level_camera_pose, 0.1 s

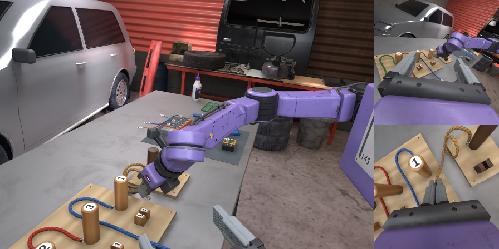R -73 415 558, -43 82 37, 65 0 76, 6. L 19 254 257, -44 7 90, 89 -13 44, 94. Camera 495, 3 38 93, 100 -8 0
R482604389457582537565500576006 L505563314456507590589487544094

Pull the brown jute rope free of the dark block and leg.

R481613395457582538566500575000 L505563314456507590589487545094
